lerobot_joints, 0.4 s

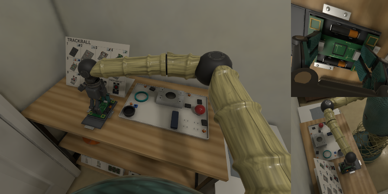R joints 96 -11 83 89 97 83 10, 527 391 830, -1 -1 -100, 100 -2 -1, 83. Torso joints 524. Base. Camera 129 23 1375, 68 20 -70, 29 -96 0
{"j1.pos": 96.4, "j2.pos": -11.5, "j3.pos": 83.2, "j4.pos": 88.7, "j5.pos": 96.9, "j6.pos": 82.6, "j7.pos": 10.3, "grip.pos": 74, "t1.pos": 523.9, "forward.pos": 0.0, "left.pos": 0.0, "turn_left.pos": 0.0}

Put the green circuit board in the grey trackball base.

{"j1.pos": 96.2, "j2.pos": -11.5, "j3.pos": 82.9, "j4.pos": 88.7, "j5.pos": 96.7, "j6.pos": 82.4, "j7.pos": 10.2, "grip.pos": 83, "t1.pos": 523.9, "forward.pos": 0.2, "left.pos": 0.0, "turn_left.pos": 0.0}
